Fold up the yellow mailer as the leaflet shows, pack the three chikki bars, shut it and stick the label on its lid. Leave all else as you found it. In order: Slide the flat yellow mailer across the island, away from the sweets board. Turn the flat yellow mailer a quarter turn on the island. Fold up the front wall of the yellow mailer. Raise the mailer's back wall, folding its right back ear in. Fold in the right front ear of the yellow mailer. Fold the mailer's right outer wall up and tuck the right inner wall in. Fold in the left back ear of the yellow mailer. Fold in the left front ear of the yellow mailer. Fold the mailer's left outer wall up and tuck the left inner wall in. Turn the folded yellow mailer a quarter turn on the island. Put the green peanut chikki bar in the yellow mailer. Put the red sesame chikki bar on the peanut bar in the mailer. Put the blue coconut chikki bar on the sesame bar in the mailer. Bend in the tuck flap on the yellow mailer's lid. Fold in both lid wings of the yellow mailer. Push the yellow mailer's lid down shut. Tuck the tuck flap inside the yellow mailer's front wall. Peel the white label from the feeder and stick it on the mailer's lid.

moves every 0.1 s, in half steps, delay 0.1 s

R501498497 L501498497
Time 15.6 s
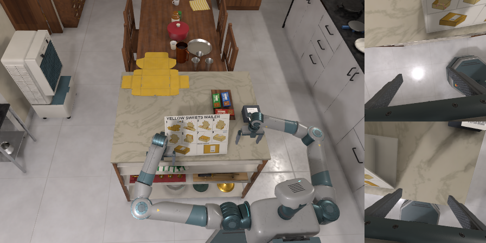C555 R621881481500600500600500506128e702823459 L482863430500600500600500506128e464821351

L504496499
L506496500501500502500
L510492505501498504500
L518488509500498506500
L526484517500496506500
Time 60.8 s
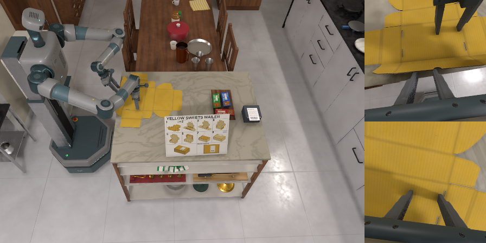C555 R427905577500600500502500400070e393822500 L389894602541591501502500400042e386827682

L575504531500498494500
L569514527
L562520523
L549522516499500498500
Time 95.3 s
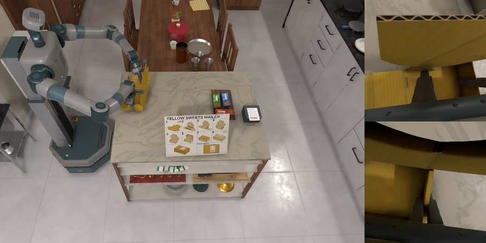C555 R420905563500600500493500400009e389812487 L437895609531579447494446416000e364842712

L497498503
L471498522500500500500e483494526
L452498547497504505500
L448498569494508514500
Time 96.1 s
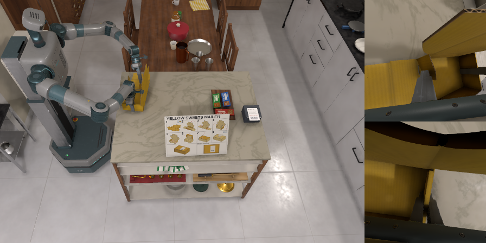C555 R420905563500600500493500400009e389813487 L431896622518580442494442418000e358839721

L422496606493518523500
L403496600497514518500
L388498583504510511500
L376500566510506505500e420470567
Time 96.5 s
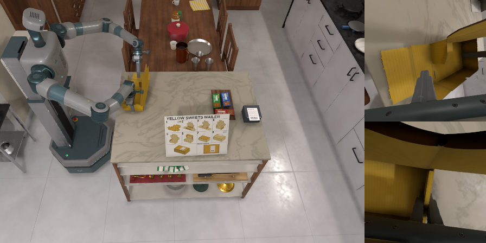C555 R420905563500600500493500400009e389813487 L421896641500578437494438422000e350837729

L371502536515502502500
L370502507519500500500
L388500464521500502500
L416500428521500500500
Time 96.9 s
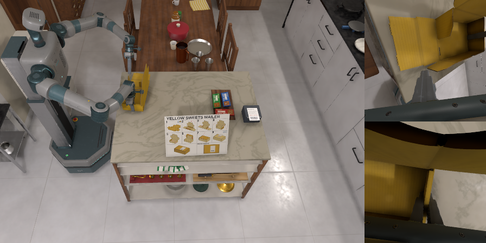C555 R420905563500600500493500400009e389813487 L401896649497582443494443418000e336832740

L469498403515502500500
L517498400
L540496439496500501500
L544496486486500502500
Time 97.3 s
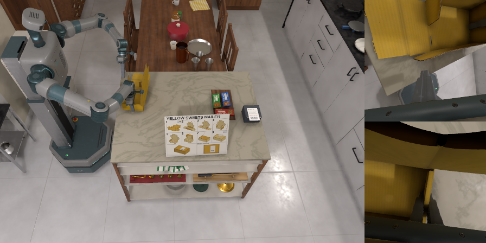C555 R420905563500600500493500400009e389813487 L393896636497587451493451413000e342834736

L552496519477500501500
L565496526473500500500
L579496511475500501500e517514482
L587498489484500501500
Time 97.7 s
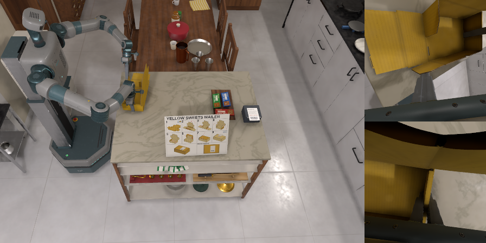C555 R420905563500600500493500400009e389813487 L401896636496582443494443418000e344836734

L582502462496500499500
L569508440506498498500
L547512422512498498500
L525514413516498497500
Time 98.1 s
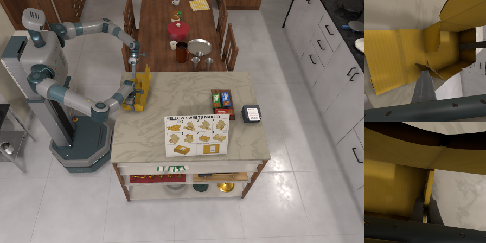C555 R420905563500600500492500400009e389813487 L415896631495578438494438422000e352839727

L498514413516500497500
L477510419513500496500
L458506433
L448502447e508504487
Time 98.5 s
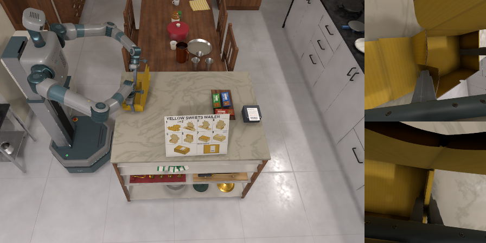C555 R420905563500600500492500400009e389812487 L417899619496583444494444418000e361840717

L449500464
L460498479
L494498500
L528498516
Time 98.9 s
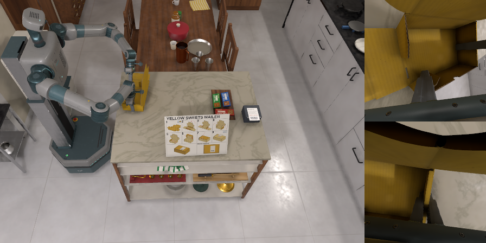C555 R420905562500600500493500400009e389812487 L409899611497584446493446416000e361840716

L552496540496500501500
L553492561
L533484590506500500500
L508474613520500498516
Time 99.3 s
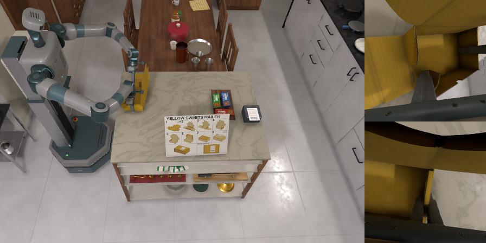C555 R420905563500600500493500400009e389812487 L415899616496583445494445417000e361840717

L490468627531500499500
L484468631535500497500e480436548
L493474632539500498500
L506484632543500497500
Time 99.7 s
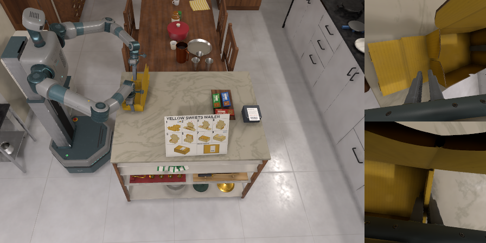C555 R420905563500600500493500400009e389812487 L416896632497589454493454411016e357832725

L526500624546500498500
L543516617547500498500
L559526607547500498500
L562530596546500498500
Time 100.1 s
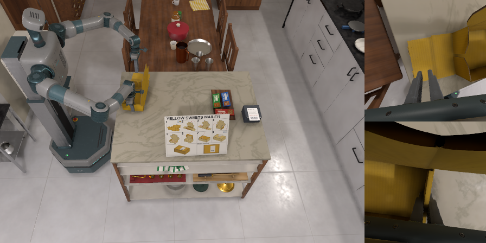C555 R420905563500600500493500400009e389813487 L418894654499597476493476403016e357824728

L546520567533498498500
L524510536
hold
L499500503504500499500
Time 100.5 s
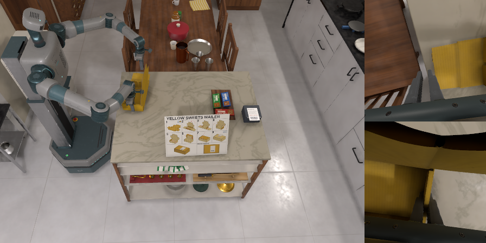C555 R420905563500600500493500400009e389812487 L428898669500600499493499400016e362823724

hold
hold
hold
hold
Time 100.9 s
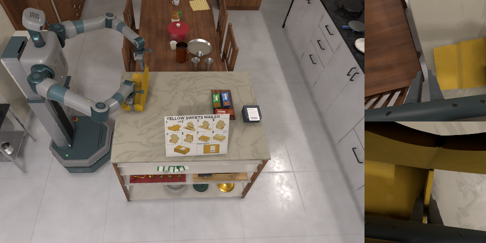C555 R420905563500600500493500400009e389812487 L428898669500600500493500400016e362823723

L499500498
hold
hold
L499498498
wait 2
L497516497504502499500
L494534494508502500500
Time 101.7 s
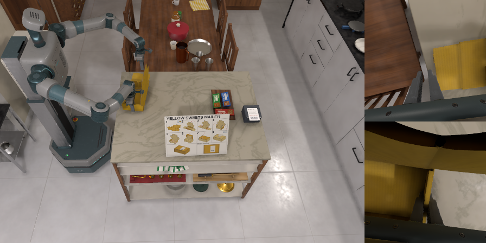C555 R420905563500600500493500400009e389813487 L428899669500600500493500400016e362823723

L493544490e513516481
L494536487
L495522483
L495510477502500499500
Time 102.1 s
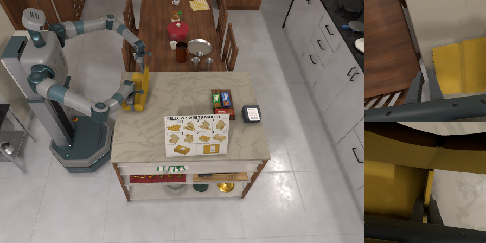C555 R420905563500600500493500400009e389813487 L427905668500600504492504400016e363825721

L496502474
L497500476
hold
hold
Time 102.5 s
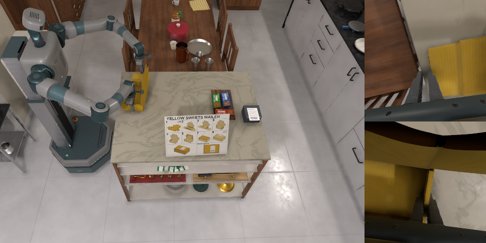C555 R420905562500600500493500400009e389812487 L427906665501600505492505400014e365826719

L498496488496500499500
L498492488490500501500
L498476486480500502500
L497458484467502502500
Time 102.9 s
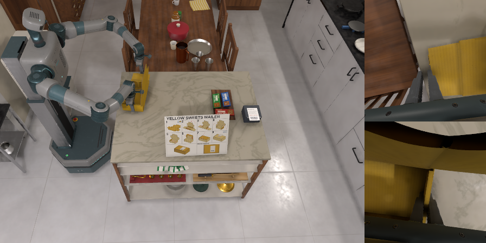C555 R420905562500600499493499400009e389812487 L427906665501600504493504400014e365826719

L497446478457502503500
L495446472451500503500
L495446464449500504500
L495448458449500504500
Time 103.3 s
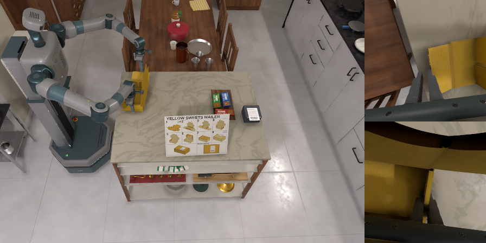C555 R420905562500600499493499400009e389812487 L427899663499599485492485401014e360825725

L495446451449500504500
L495448445449500504500
L495450443449500504500e483520507
L494456441449500504514
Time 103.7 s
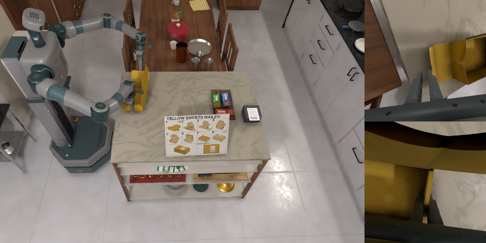C555 R420905562500600500493500400009e389812487 L426890656496591458493458410016e356827728

L493462439453500502500
L493470437456500501527
L494478433469500501500
L492486429484500501516
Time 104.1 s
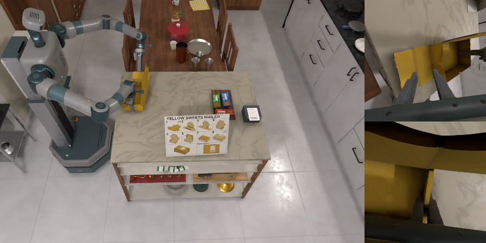C555 R420905563500600500493500400009e389813487 L426885647495578438494437422043e353832729

L495492424
L492498421
L492502414e530510468
L492506414e533508465
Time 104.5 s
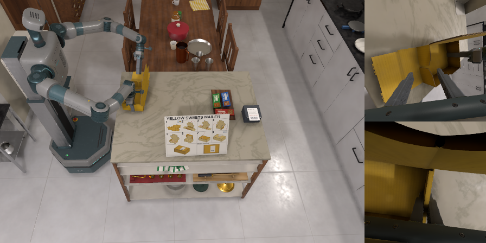C555 R420905563500600500493500400009e389813487 L425883636494571430494430429066e355835725

L492508421512500498500
L492512435527500498494
L494514454539500496500
L497516470545500496500
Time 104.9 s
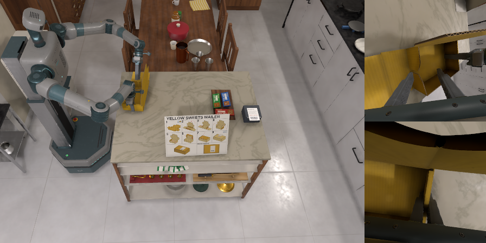C555 R420905563500600500493500400009e389812487 L423885621494575434494434425060e361834720

L497516482547500496500
L499514490549500495500
L499514496549500495500
L500516500551500496497
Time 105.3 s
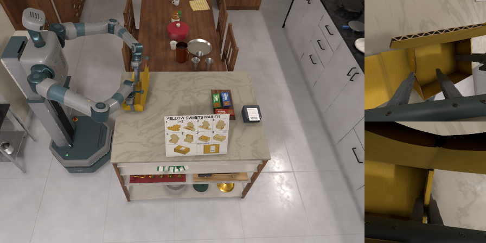C555 R420905563500600500493500400009e389812487 L423888617496589455493455411060e370828712

L499520503551500496500
L499524504551498496492
L499530509545500496500
L499536511539500496491e533486439
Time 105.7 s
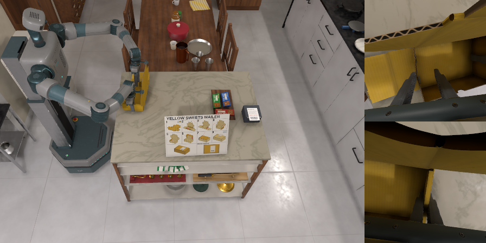C555 R420905563500600500493500400009e389812487 L423891617498598479492479403051e379822701

L499546511
L498550507512500498500
L500548506
L497538503502500499496
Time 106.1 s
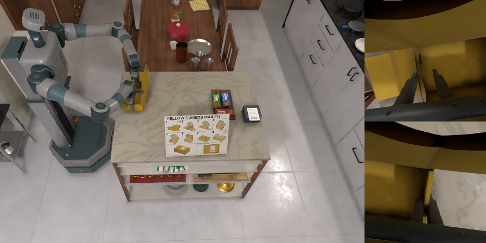C555 R420905562500600500493500400009e389812487 L423898618500600499492499400042e383822693

L498524507
L497510511500500500488
L499502517
L500500519
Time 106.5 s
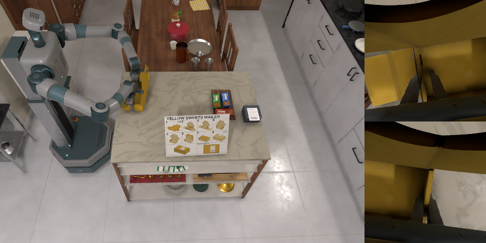C555 R420905562500600500493500400009e389812487 L423904619500600500492500400027e382824693

hold
hold
L499498503
L499498503500500500488
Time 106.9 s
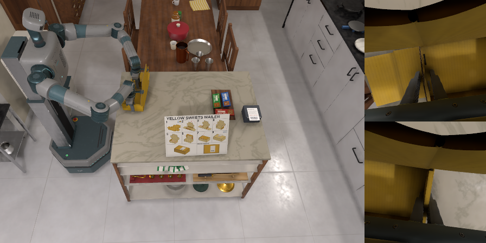C555 R420905563500600500493500400009e389812487 L424904622500600500492500400026e381825695

hold
L498498501
hold
L497498499499500498486
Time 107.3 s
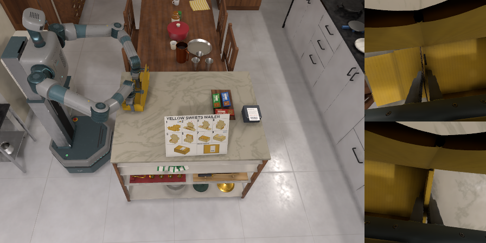C555 R420905563500600500493500400009e389812487 L424904622500600500492500400014e381824695

hold
L498498501
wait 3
L498494501500500500525
L498486501
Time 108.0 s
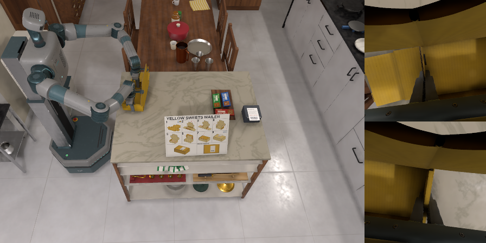C555 R420905563500600500493500400009e389812487 L424904622500600500492500400003e381825695

L496448499
L496406501499502498500e507448508
L499376511e501434523
L499376532494502500495e490436541
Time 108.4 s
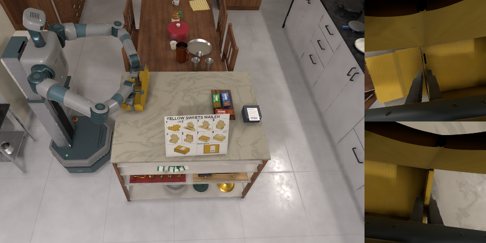C555 R420904563500600503493503400009e389813485 L423898622500600502492502400014e382821695

L502418573492500502500e470458566
L505456603490500503500
L508486625490500501500
L508502634490500501500
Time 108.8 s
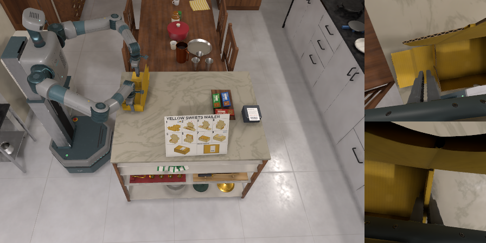C555 R420905562500600500493500400009e389812487 L424882634500600497492497400008e378812705

L507520630488500502500
L507540623486500502500
L506560613484500501500e435530567
L505574601484500501500
